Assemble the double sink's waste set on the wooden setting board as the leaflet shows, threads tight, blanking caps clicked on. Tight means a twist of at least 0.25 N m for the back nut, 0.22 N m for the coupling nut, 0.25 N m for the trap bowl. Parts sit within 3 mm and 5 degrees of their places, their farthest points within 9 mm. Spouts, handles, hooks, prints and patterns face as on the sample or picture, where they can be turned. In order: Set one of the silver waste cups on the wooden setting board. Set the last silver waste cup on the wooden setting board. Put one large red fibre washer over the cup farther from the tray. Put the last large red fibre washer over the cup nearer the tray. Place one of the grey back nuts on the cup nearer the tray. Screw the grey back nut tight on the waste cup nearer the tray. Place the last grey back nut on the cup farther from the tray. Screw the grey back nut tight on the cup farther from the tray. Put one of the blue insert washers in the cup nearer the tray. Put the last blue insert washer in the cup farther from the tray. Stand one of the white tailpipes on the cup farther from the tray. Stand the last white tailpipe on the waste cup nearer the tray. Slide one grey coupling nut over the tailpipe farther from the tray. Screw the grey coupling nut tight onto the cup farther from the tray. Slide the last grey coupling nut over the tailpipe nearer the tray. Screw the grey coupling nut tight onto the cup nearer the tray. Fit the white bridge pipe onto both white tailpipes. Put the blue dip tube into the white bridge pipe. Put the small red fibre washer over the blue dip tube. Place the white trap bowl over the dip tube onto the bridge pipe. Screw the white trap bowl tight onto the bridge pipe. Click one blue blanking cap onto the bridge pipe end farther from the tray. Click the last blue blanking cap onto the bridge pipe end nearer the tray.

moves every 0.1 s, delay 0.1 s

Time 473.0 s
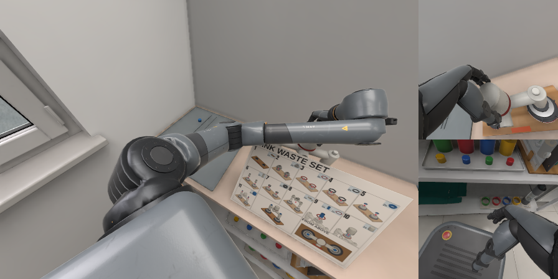C546 R539746239448585508578543546096t517487622i529606623m506607625r482607621e536623173 L608597353500600500481500402075t517499623i528408625m506407625r487460566e518580335 E554546

hold
hold
hold
L500501500
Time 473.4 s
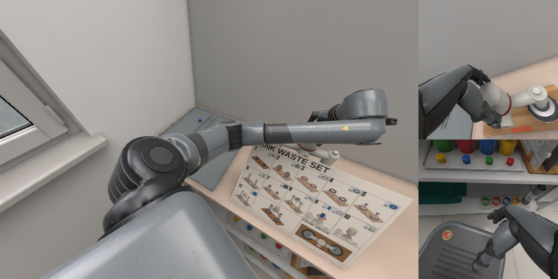C546 R539746239448585508578543546096t517487622i529606623m506607625r482607621e536623173 L608597353500600500481500402075t517499623i528408625m506407625r487460566e518580335 E554546

L500501500
hold
hold
Lt500496500i500502500m500503500
L500500501500501500500t500494500i500504500m500505500
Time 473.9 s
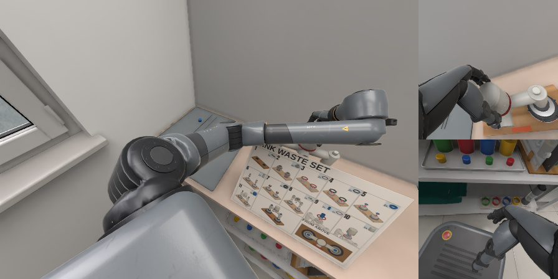C546 R540746239448585508578543546096t517487622i529606623m506607625r482607621e536623173 L608597353500600500481500402074t517499623i528408625m506408625r487460566e518580334 E554546

L500501502500502500500m500505500
L499501501500504500500t500495500i500504500m500505500
L499501500500508500500i500504500m500499500
L500501500500525500500t500499500i500499500m500501500
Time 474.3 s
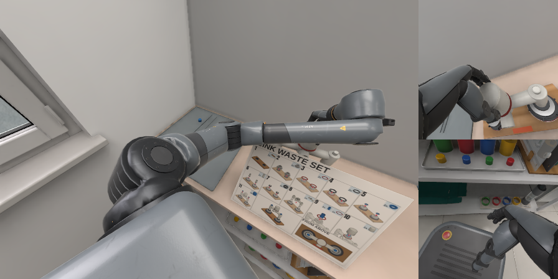C546 R540746239448585508578543546096t517487622i529606623m506607625r482607621e536623173 L608598354500600500474500403065t517493623i527412625m506412625r487460566e516580335 E554546

L499501500500543500500t501486500i500505500m500507499r500500499
L498502500501551500500t501474497i499512500m500514498r500500497
L498502501501552500500t502467495i499515499m500516497
L499504502500553500500t501473496i499512500m500514498r500500497
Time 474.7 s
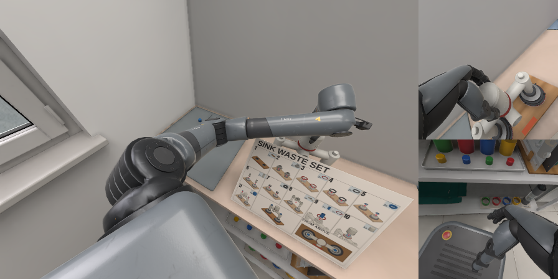C546 R540746239448585508578543546096t517487622i529606623m506607625r482607621e536623173 L608598354499600500419500442060t518490624i527414625m506412625r487460564e504581342 E554546

L499504502500553501500t500476496i499512499r500500497
L499504503500552501500t500482498i499508500m500511499
L500504503500552501500t500486499i500506500m500509499r500500497
L500505503500552500500t500490500i500504500m500507500r500500497
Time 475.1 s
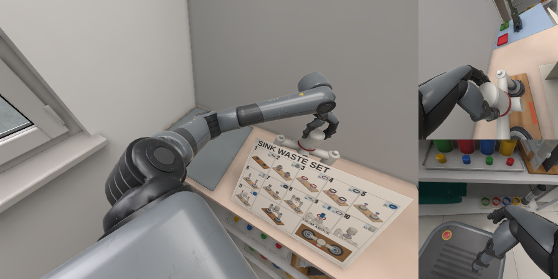C546 R540746239448585509578543546096t517487622i529606623m506607625r482607621e536623173 L608598354499600501401499516061t517490623i527414625m506413624r487460561e501576346 E554546

L501505503500552500500t499493500i500503500m500505500
L501504503500553501500t499494500i500501500m500504500r500499498
L502505502500553501500t499491500i500503500m500505500
L502504501500543501500t499487499i500505500m500507499r500499499
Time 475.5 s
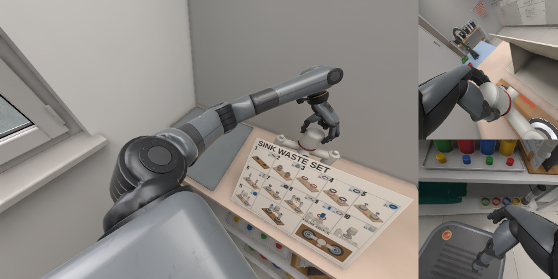C546 R540746239448585509578543546096t517487622i529606623m506607625r482607621e536623173 L608599355501600501440499580062t517492624i527414625m506413625r487459558e517565341 E554546

L501503500500523501500t499484499i500506500m500508499r500499499
Lr500499499
L501502500t499485499r500499499
Lt499486499i500505500
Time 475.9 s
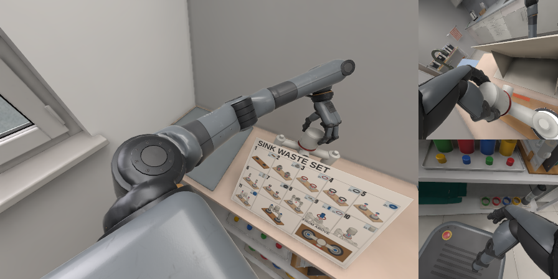C546 R540746239448585509578543546096t517487622i529606623m506607625r482607621e536623173 L608599355501600501457499591061t517491624i527414625m506413624r486458557e524560337 E554546

Lm500507500
L501500500t500493500i500503500m500504500
L500500500499499500500t500499500i500501500m500501500
L500500500499495500500t500501500i500499500m500499500
L500500500500489500500t500501500i500498500m500498500
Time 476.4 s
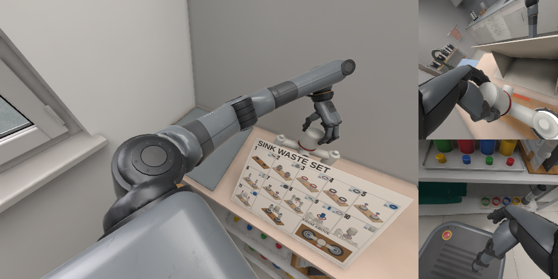C546 R540746239448585508578543546096t517487622i529606623m506607625r482607621e536623173 L608599355500600500456500590063t517493624i527414625m506413625r486457557e522561338 E554546

L500500500500478500500t500501500i500497500m500498500
L499500499500463500500t500502500i500497500m500497500
L498499499499452500500t500506500i500495500m500496500r500501503
L498498499499447499500m500497500r500502506
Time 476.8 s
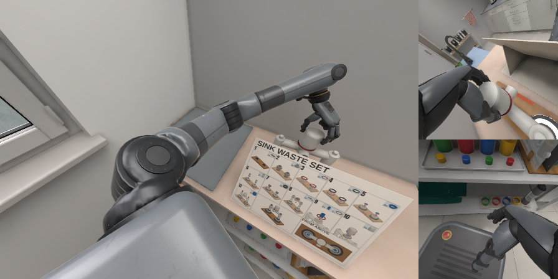C546 R539746239448585508578543546096t517487622i529606623m506607625r482607621e536623173 L607599355499600501423499564068t517495624i527411625m506410625r486457557e508571344 E554546

L499498498499447499500t500504500i500498500r500503507
L501499496499447499500t500501500r500501506
L502499497499447499500r500500504
L502499498500447499500
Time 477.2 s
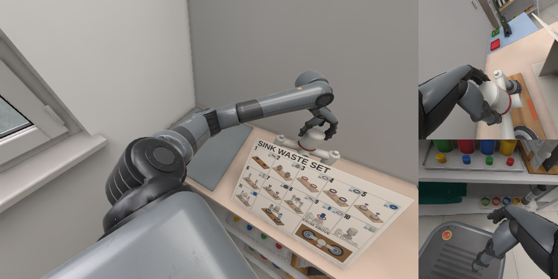C546 R540746239448585508578543546096t517487622i529606623m506607625r482607621e536623173 L607598354500600500400500491076t517500624i528408625m506407625r487460564e498578346 E554546

L502499499500447500500r500500502
L502499499499447500500
L502500499499447500500
L502499500500447501500
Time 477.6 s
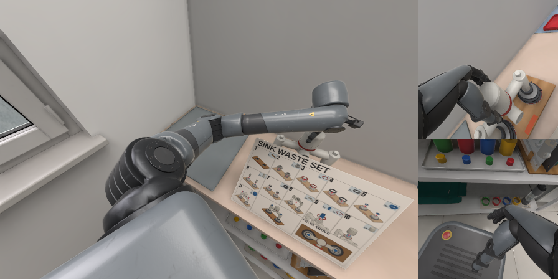C546 R540746239448585508578543546096t517487622i529606623m506607625r482607621e536623173 L608598354501600499436500423075t517500624i528408625m506407625r487460567e508580341 E554546

L502499500500456501500
L501500499501477501500
hold
hold
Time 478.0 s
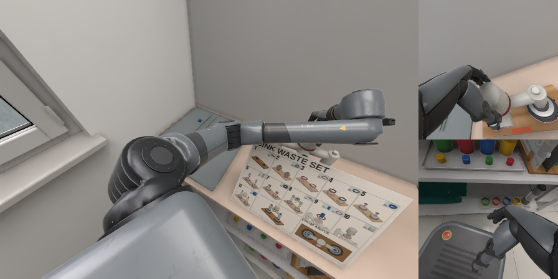C546 R539746239448585509578543546096t517487622i529606623m506607625r482607621e535623173 L608597354501600501481501402075t517500624i528408625m506407625r487460567e517579335 E554546

hold
hold
Lt500495500i500505500m500505500
L500499500499502500500
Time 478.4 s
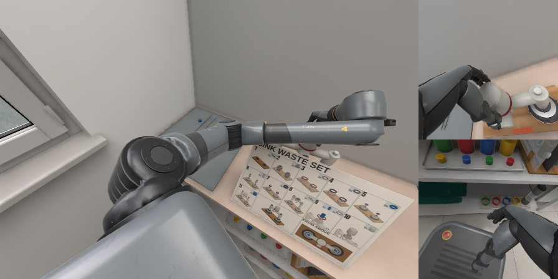C546 R540746239448585508578543546096t517487622i529606623m506607625r482607621e536623173 L608598354500600501481501402075t517499624i528408625m506408625r487460567e518579335 E554546

L500499500499503500500t500495500i500505500m500505500
L500500500500504500500t500495500i500504500m500499500
L500501500500514500500i500502500m500502500
L499501499500532500500t501485500i500507500m500507499r500500498
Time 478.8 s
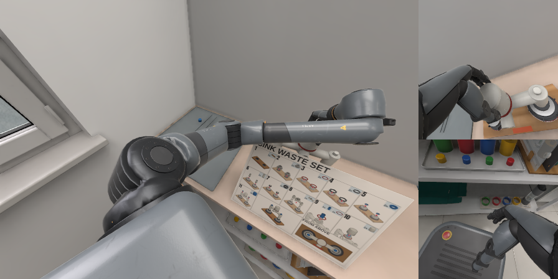C546 R540746239448585508578543546096t517487622i529606623m506607625r482607621e536623173 L609598354500600500474500403065t517494624i527414625m506411625r487460567e515580336 E554546

L498501500500546500500t501473497i499513499m500514498r500500497
L497502501501552500500t501471496i499515499m500515498
L497503501501552500500t501473496i499515499m500515498r500500497
L498503501500553501500t501478497i499512499m500513498r500500497
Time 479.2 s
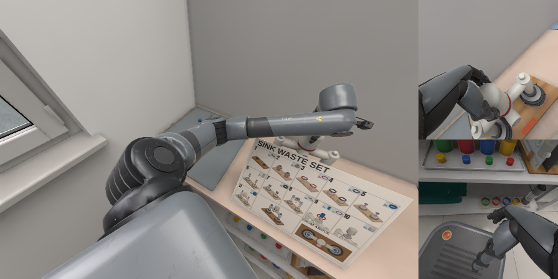C546 R540746239448585508578543546096t517487622i529606623m506607625r482607621e536623173 L608598353500600500420500440060t517490624i527415625m506413624r487460564e502581343 E554546

L499504502500552501500t500484499i499509500m500510499
L499504502500552500500t500488499i499507500m500508499r500500497
L499504503500552500500t500492500i500505500m500506500
L500505503500553501500t500493500i500504500m500505500r500500497
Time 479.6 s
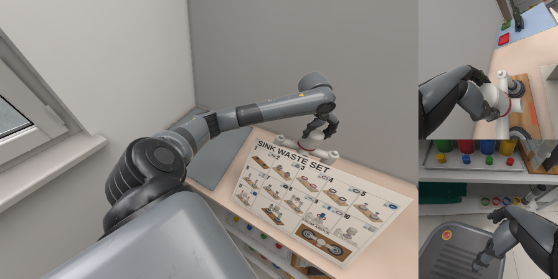C546 R540746239448585509578543546096t517487622i529606623m506607625r482607621e536623173 L608598354500600501401500514061t517491624i527415625m506413624r487460560e501575346 E554546

L500505503500552501500t499494500r500499498
L501504503500552501500t499491500i500505500
L501505503500551501500t499488499i500506500m500506499r500499499
L501504501499536501500t499486499i500507500m500507499r500499499
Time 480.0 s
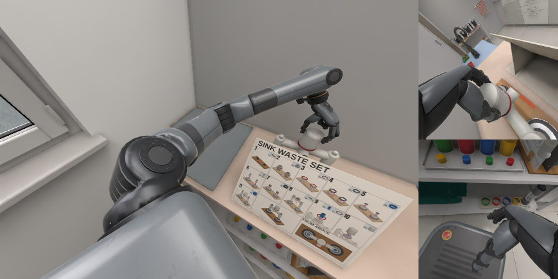C546 R540746239448585509578543546096t517487622i529606623m506607625r482607621e536623173 L608598355501600501438499579062t517492624i527415624m506413624r487459558e519564341 E554546

Lr500499499
L501504500500503501500t499488500i500505500m500505500r500499499
Lt499489500i500504500m500504500
L501504500t499490500
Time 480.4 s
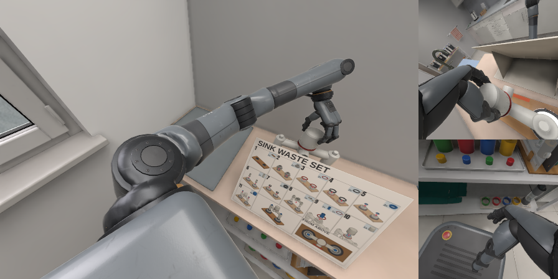C546 R540746239448585509578543546096t517487622i529606623m506607625r482607621e536623173 L608598355501600500457500590061t517493623i527416625m506414624r486458557e524560338 E554546

Lt499491500i500503500m500504500
L501501501500500500500t499492500m500503500
L501501500500499500500t500496500i500501500m500501500
L501501500499498501500t500501500i500499500m500499500
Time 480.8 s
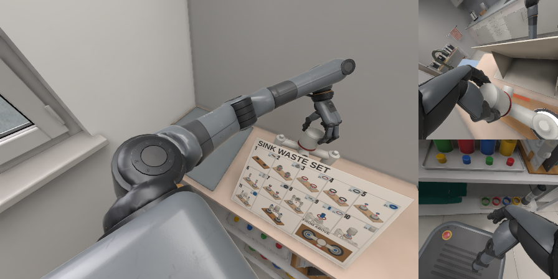C546 R540746239448585508578543546096t517487622i529606623m506607625r482607621e536623173 L608598355501600501457500590062t517493624i527416625m506414624r486457557e523560338 E554546

L500500500499493501500t500501500
L500500499500486500500t500502500i500498500m500498500
L500500500500472500500t500502500i500498500m500497500
L499500500500457500500t500504500i500495500m500495500r500500501
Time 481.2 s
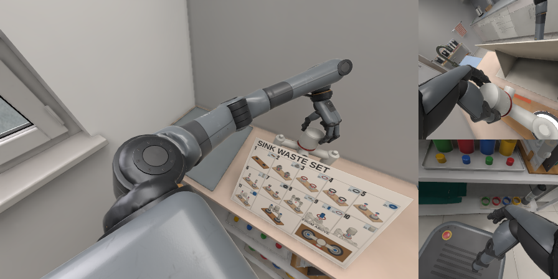C546 R539746239448585508578543546096t517487622i529606623m506607625r482607621e535623173 L607598355500600500443500582066t517496623i527414625m506412624r486457557e515566342 E554546

L498499499500449500500t500505500i501494500r500501505
L498499498500447499500t500503500
L500499498499448499500t500501500r500501505
L502499497499448499500r500501505
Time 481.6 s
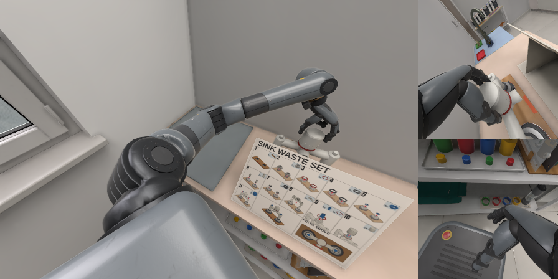C546 R540746239448585508578543546096t517487622i529606623m506607625r482607621e536623173 L607598355499600501402499522075t517500623i528408625m506408624r487458561e500575346 E554546

L503499497499448499500r500501505
L503500498500447499500
L502500499500446500500
L502499500500447500500
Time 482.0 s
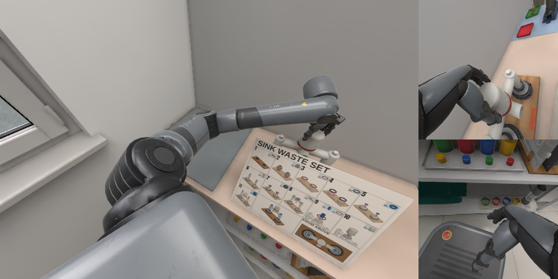C546 R540746239448585508578543546096t517487622i529606623m506607625r482607621e536623173 L608598354500600500415500447075t517500623i528408625m506408624r487460566e503579344 E554546

L502499500500447500500
L502500500500449500500
L501500499500464501500
L500500499500485501500
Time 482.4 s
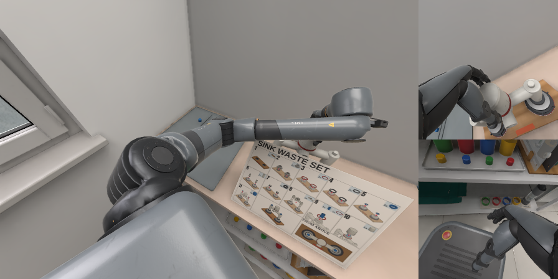C546 R539746239448585508578543546096t517487622i529606623m506607625r482607621e536623173 L608597354501600500474500403075t517500623i528407625m506408624r487460567e516579336 E554546

hold
hold
hold
hold
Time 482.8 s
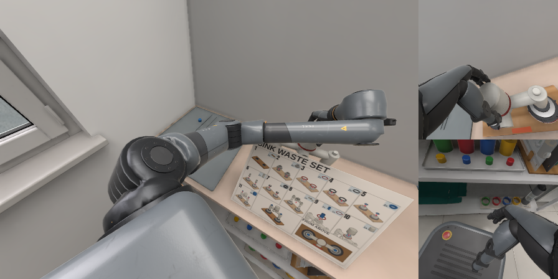C546 R540746239448585508578543546096t517487622i529606623m506607625r482607621e536623173 L608597354501600500481500402076t517500623i528407625m506407624r487460567e518579335 E554546

L500500500t500495500i499505500m500505500
L498500502500501500500t500494500i499506500
L497501502500503500500m500501500
L498501501500504500500t500495500i500504500
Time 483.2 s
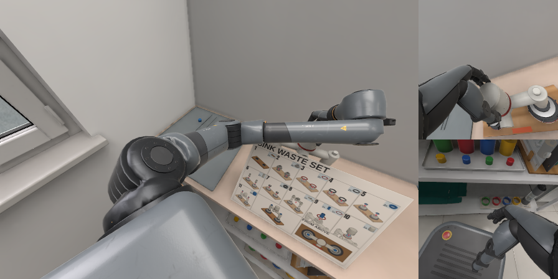C546 R539746239448585508578543546096t517487622i529606623m506607625r482607621e536623173 L608598354500600500479500402067t517495623i527412625m506411624r487460567e516579336 E554546

L499500500500512500500t500493500i500504500m500503500r500500499
L500500499500531501500t501481499i499510500m500510499r500500497
L499501499500546501500t502470496i499516499m500516498
L497502500500551500500r500500497
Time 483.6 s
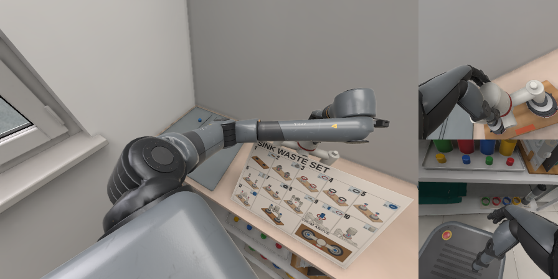C546 R539746239448585508578543546096t517487622i529606623m506607625r482607621e536623173 L608598354499600500450500414061t517491624i527414624m506412624r487460565e508580341 E554546

L497503500500552500500t501476497r500500497
L498504500500552500500t501481498i499513500m500512499
L498505501500553501500t500487499i499510500m500509499r500500497
L497505502500553501500t500490500i499508500m500507500r500500497
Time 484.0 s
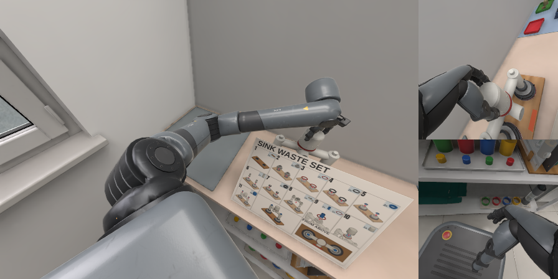C546 R540746239448585509578543546096t517487622i529606623m506607625r482607621e536623173 L607598354500600501404500474061t517490624i527414625m506412624r487460561e498578346 E554546

L498505503500552501500t500493500i500506500m500506500
L498505503500552501500r500499497
L498505503500552501500t501490500i499508500
L499505504500554502500t501487499i499510500m500508499
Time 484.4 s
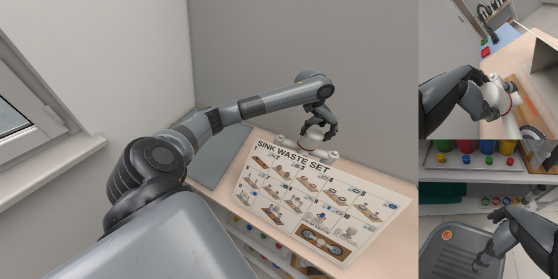C546 R540746240448585509578543546096t517487622i529606623m506607625r482607621e536623173 L607598355501600501413500549062t517491624i527413625m506412625r487459558e506571346 E554546

L499505504500554502500t501486499m500509499r500499499
L499504502500538501500
L499504501500516501500t500488499
L498504502500504502500m500507499r500499500
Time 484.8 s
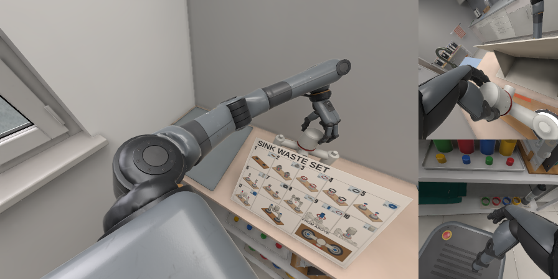C546 R539746240448585509578543546096t517487622i529606623m506607625r482607621e535623173 L607598355502600500458501591061t517491624i527414625m506413624r486458557e522560339 E554546

L498504502i499509500
L499504501t500489500i499508500
L500501501500500500500t501490500i500507500m500506500
L500501501500499500500t500495500i500503500m500503500
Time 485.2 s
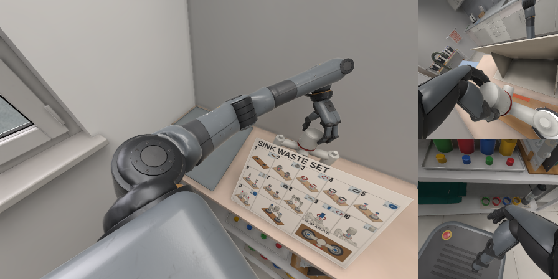C546 R540746240448585509578543546096t517487622i529606623m506607625r482607621e536623173 L607598355502600500460501592062t516491624i527414625m506413624r486457557e523560338 E554546

L500501501500498502500t500499500i500499500m500499500
L500501500500494503500t500501500i500499500m500499500
L500501500500487502500t500502500i500499500m500498500
L499500500500474500500t500502500i500498500m500498500
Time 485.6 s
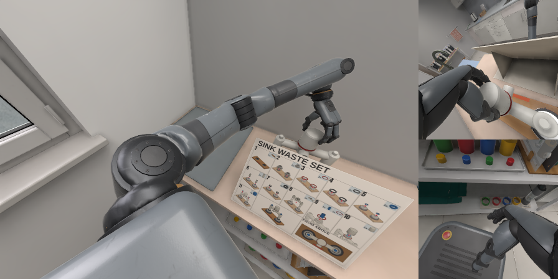C546 R539746239448585509578543546096t517487622i529606623m506607625r482607621e536623173 L607598355500600500454500589065t516493624i527412625m506411624r486457557e521562339 E554546

L498500500500460499500t500504500i500496500m500496500
L498499500500451499500t501506500i501495500r500502504
L499499499500448499500i500497500m500498500r500503506
L500499497499447499500i500499500r500502507
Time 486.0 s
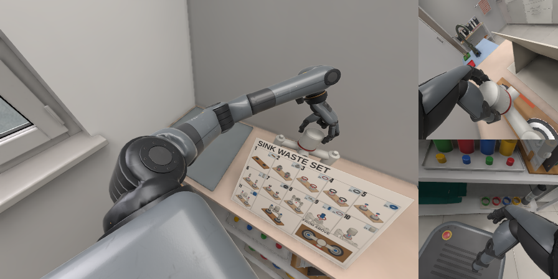C546 R540746239448585508578543546096t517487622i529606623m506607625r482607621e536623173 L607598355500600501411499546074t516498624i528407625m506407624r487458559e503573346 E554546

L501499497499447499500t500501500r500501506
L502499498499448499500i500501500r500500504
L502500499499447499500
L502500499499447500500r500500501
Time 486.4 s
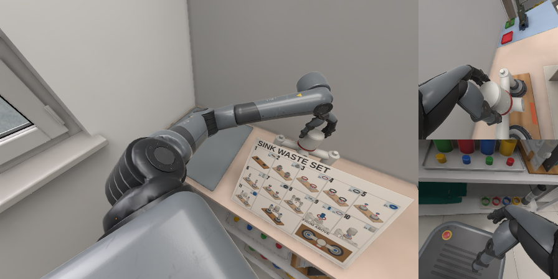C546 R540746239448585508578543546096t517487622i529606623m506607625r482607621e536623173 L607598355500600500404500471076t517499624i528407625m506407624r487460566e498578346 E554546

L502500499500447500500r500500501
L502500500500447500500
L502500500500447500500e539496481
L501499500500461501500
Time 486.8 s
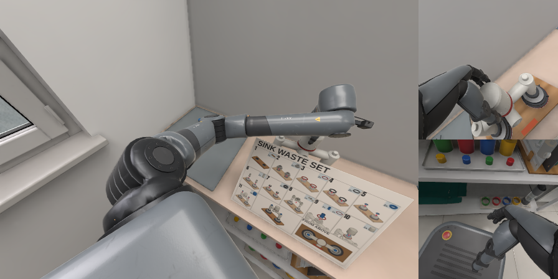C546 R540746239448585508578543546096t517487622i529606623m506607625r482607621e536623173 L607598354501600499453500412076t517499624i528408624m506407624r487460567e511579339 E554546

L500499500500481501500
hold
hold
hold
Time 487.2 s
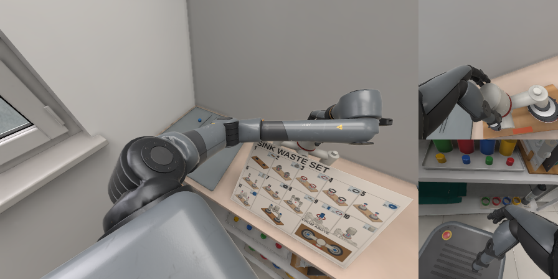C546 R540746239448585508578543546096t517487622i529606623m506607625r482607621e536623173 L608598354501600500478500402076t517499624i528408625m506407624r487460567e515578337 E554546

hold
Lt500497500i500504500m500504500
L500500499500501500500t500495500i499506500m500505500
L500500500500502500500m500505500
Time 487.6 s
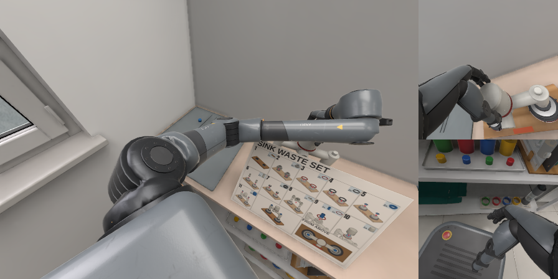C546 R539746239448585508578543546096t517487622i529606623m506607625r482607621e536623173 L608598354500600500478500402072t517498624i528410624m506409624r487460567e515578337 E554546

L500500500500504500500t500495500i500505500m500505500
L500500500500509500500t500495500m500504500
L500501500500527501500t500489500i500506500m500505500r500500499
L499502499500544501500t501476498i499512500m500511499r500500497
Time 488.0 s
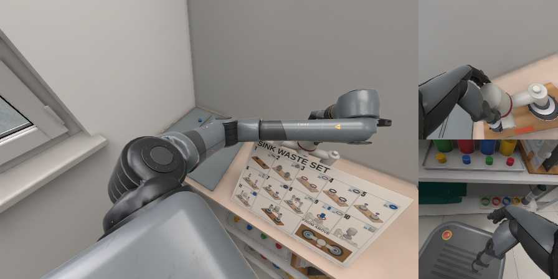C546 R539746239448585508578543546096t517487622i529606623m506607625r482607621e536623173 L608598354500600500466500406064t517494624i527414624m506414624r487460567e511578340 E554546

L498503500500551500500t502469496i499516499m500514498
L498503500500552500500t501475497i499513499m500512498r500500497
L499504500500552500500t501479498m500511498r500500497
L499504501500552501500t500484499i499510500m500509499r500500497
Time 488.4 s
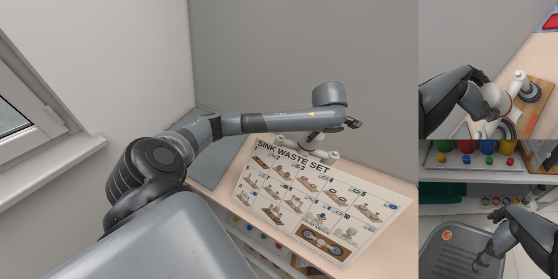C546 R540746239448585508578543546096t517487622i529606623m506607625r482607621e536623173 L608598354500600500411500455060t517491624i527415625m506414624r487460563e499578346 E554546

L499504501500552501500t500488500i499508500m500507500r500500497
L499505501500552501500t500491500i500506500m500505500r500500497
L499505501500552501500t500491500
L500505502500552501500t500489500i499507500m500507499r500499498
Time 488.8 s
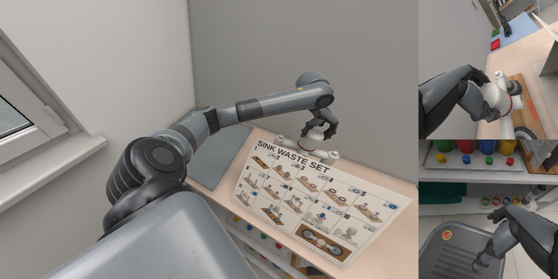C546 R540746239448585509578543546096t517487622i529606623m506607625r482607621e536623173 L608598354500600501404500529062t517492624i527415625m506414625r487460559e503572347 E554546

L500505502500553501500t501487499i499509500m500508499r500499498
L500505502500553501500t501486499
L500504501500541501500t500486499r500499499
L499504500500520501500
